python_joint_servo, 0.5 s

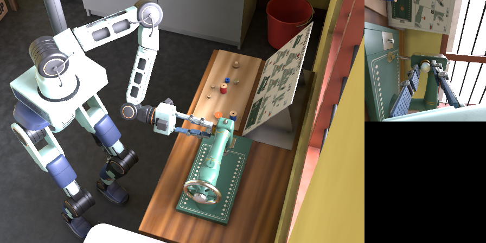R joints -68 78 -30 133 -146 95 110, 512 232 140, 93 37 0, -12 32 94, 34. Torso joints 359. Base. Camera 1134 -585 1547, -40 45 -80, 76 65 -2
arm.servo_j([-1.192, 1.354, -0.530, 2.318, -2.553, 1.662, 1.916])
arm.gripper.move(0.034)
torso.move(0.359)
base.move(0.000, 0.000, 0.000)

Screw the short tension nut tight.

arm.servo_j([-1.408, 1.505, -0.682, 2.316, -2.445, 1.497, 1.314])
torso.move(0.361)
